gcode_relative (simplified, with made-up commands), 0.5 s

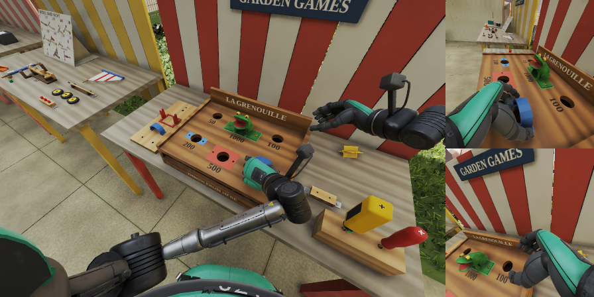R 539 -204 1002, 24 70 -67, 95 -32 0, 52, tips 15 14 124, 21 81 125, 4 80 125, -12 81 122, -27 83 109. L 447 -65 879, 63 -27 -72, -39 -92 0, 50, tips 15 -3 124, 15 -91 125, 6 -44 70, -10 -41 61, -21 -39 57. Base. Head 8 45. Camera 117 11 1333, 64 10 -76, 14 -99 -1

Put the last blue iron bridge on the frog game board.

T1 G91 G1 X0.0 Y0.0 Z0.0 A0.0 B0.0 C0.0 S52.0
T2 G91 G1 X-10.8 Y19.6 Z49.0 A0.0 B0.0 C0.0 S57.0
T2 M100 (thumb) 0.1 4.1 0.0
T2 M100 (index) 0.0 -4.2 0.0
T2 M100 (middle) 0.0 0.5 1.3
T2 M100 (ring) 0.1 1.3 4.6
T2 M100 (little) 0.0 -0.3 1.6
